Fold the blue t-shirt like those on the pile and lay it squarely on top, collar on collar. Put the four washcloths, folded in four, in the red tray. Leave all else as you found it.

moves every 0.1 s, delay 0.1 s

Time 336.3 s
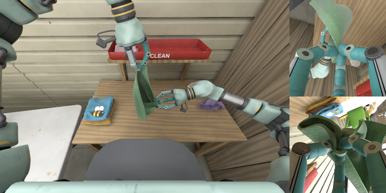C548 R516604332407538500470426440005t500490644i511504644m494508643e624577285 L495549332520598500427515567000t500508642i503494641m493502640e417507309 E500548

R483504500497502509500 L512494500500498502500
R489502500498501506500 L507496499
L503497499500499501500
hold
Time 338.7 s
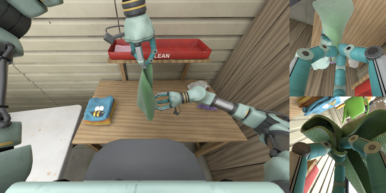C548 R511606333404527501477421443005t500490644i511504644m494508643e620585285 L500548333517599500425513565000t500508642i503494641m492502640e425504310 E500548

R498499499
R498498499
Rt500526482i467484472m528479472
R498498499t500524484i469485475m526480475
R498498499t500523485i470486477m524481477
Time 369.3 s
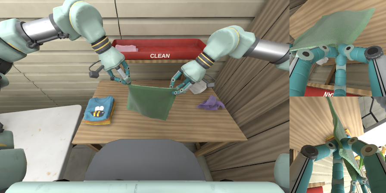C548 R534578331452587496428458444000t500495647i509507648m495503648e620531292 L480570334538592498408538497000t500508642i501493641m492503640e394528306 E500548

R508488502503501494500 L502510497497490498500t500476483
R504492501 L501505497
L500502498
R500498500501500499500
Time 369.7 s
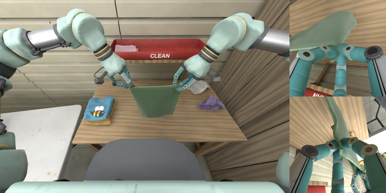C548 R538574332459591500425466444000t500495647i509507648m495503648e619527292 L481574333540591499410540484000t500508642i501494641m492503640e393531306 E500548

R500498499
Lm532510474
hold
hold
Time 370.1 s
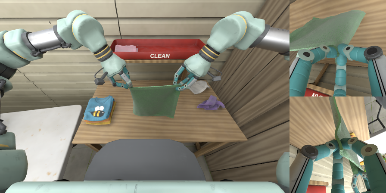C548 R538574333459591501425467443000t500495647i509507648m495503648e619526292 L481574333541591499410540483000t500508642i501494641m492503640e393531306 E500548

hold
L500499499
R501499498
hold
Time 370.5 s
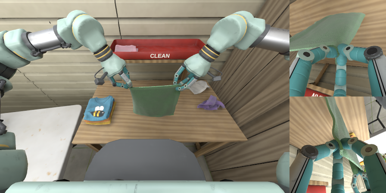C548 R538574333459591501425467443000t500495647i509507648m495503648e619526292 L481574333541591499410540483000t500508642i501494641m492503640e393531306 E500548

hold
hold
hold
hold
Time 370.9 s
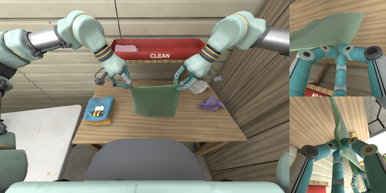C548 R538574332459591501425467443000t500495647i509507648m495503648e619526292 L481574333541591499410540483000t500508642i501494641m492503640e393531306 E500548

hold
hold
hold
hold
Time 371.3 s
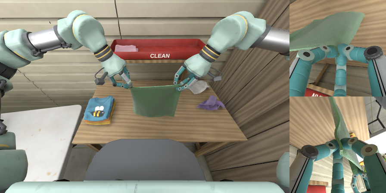C548 R538574332459591501425467443000t500495647i509507648m495503648e619526292 L481574333541591499410540483000t500508642i501494641m492503640e393531306 E500548

hold
hold
hold
hold
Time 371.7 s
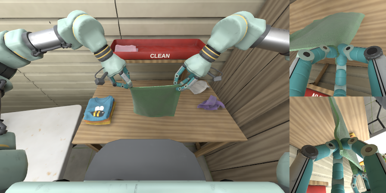C548 R538574332459591501425467443000t500495647i509507648m495503648e619526292 L481574333541591499410540483000t500508642i501494641m492503640e393531306 E500548

hold
hold
hold
hold
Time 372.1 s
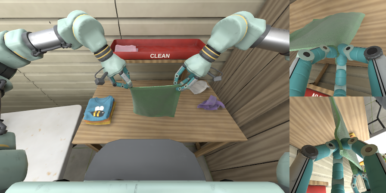C548 R538574332459591501425467443000t500495647i509507648m495503648e619526292 L481574333541591499410540483000t500508642i501494641m492503640e393531306 E500548

hold
hold
hold
hold
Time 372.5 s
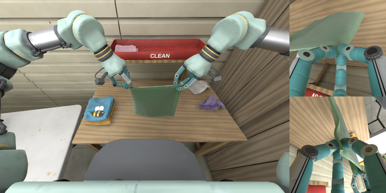C548 R538574332459591501425467443000t500495647i509507648m495503648e619526292 L481574333541591499410540483000t500508642i501494641m492503640e393531306 E500548

hold
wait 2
R499498500
R499499503 L499499503501500500500
R500500508501499499500 L499500508502501501500
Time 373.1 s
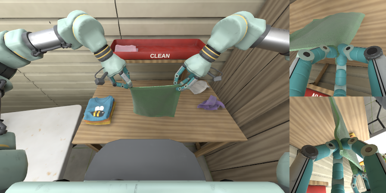C548 R538574332459591501425467443000t500495647i509507648m495503648e619526292 L481574333541591499410540483000t500508642i501494641m492503640e393531306 E500548

R500501515502499499500 L499501515503502501500
R500503522503498498500 L499503521504503502500
R500504528504498498500 L498504528505504502500
R500506532505497498500 L498506532506504502500
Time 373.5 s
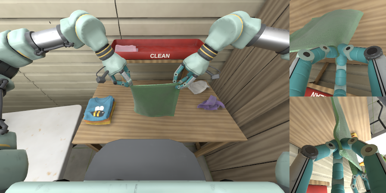C548 R538575338460592502425469442000t500495647i509507648m495503648e617526295 L481575339539592501409539487000t500508642i501494641m492503640e395531308 E500548

R500507535506497498500 L499507534506504502500
R501508536506498498500 L499508536507504502500
R501509538506499498500 L499509538506503501500
R501510540506499499500 L500510540506501501500
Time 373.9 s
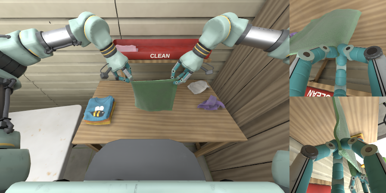C548 R538577348462592505426473438000t500495647i509507648m495503648e613527298 L480577348538593505408538493000t500508642i501494641m491503641e398532310 E500548

R500511541506500500500 L500511541506500500500
R500513539506500500500 L500513539506500500500
R500516531505500500500 L499516531505500500500
R500518520505500500500e491509510 L499518520505500500500
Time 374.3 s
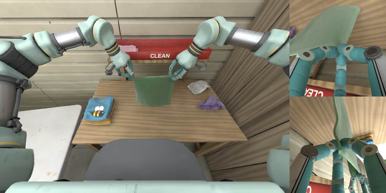C548 R538581361463592511426477436000t500495647i509507648m495503648e608530303 L481581362537592510408538496000t500507642i501493641m491503641e403534313 E500548

R500524506503500500500 L499524507
R500529494 L499529494501500500500
R500532485499500500500 L499532485
R500531480 L499531480498500500500
